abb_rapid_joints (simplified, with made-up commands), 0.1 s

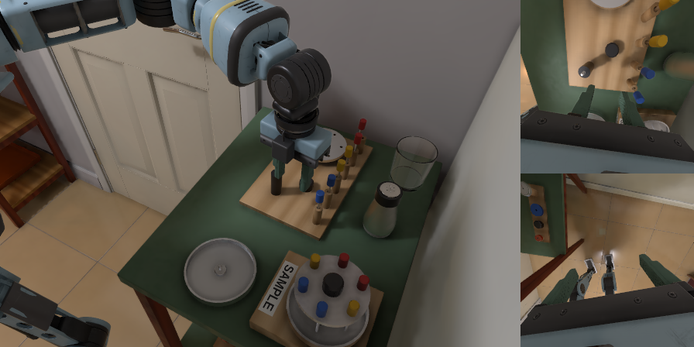R joints 20 -1 -15 114 0 -115 15, 359 -166 765, 0 0 -100, 0 -100 0, 110. L joints 113 40 -103 81 94 -80 99, 568 266 953, 0 0 -100, 85 -52 0, 45. Torso joints 464. Base. Camera 564 -220 1474, -8 68 -73, 99 10 -1
T_ROB_R: MoveAbsJ [20.3,-0.6,-15.0,113.9,-0.3,-115.0,14.9], v10, fine, tool0;
T_ROB_R: g_MoveTo 110.0;
T_ROB_L: MoveAbsJ [112.5,39.5,-102.6,81.0,94.1,-80.0,99.4], v10, fine, tool0;
T_ROB_L: g_MoveTo 44.8;
Set_torso [463.6];
Set_base [0.0,0.0,0.0];

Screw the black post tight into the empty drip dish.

T_ROB_L: MoveAbsJ [112.7,40.6,-102.5,82.0,94.1,-80.2,99.4], v50, fine, tool0;
Set_base [0.0,-0.1,0.0];
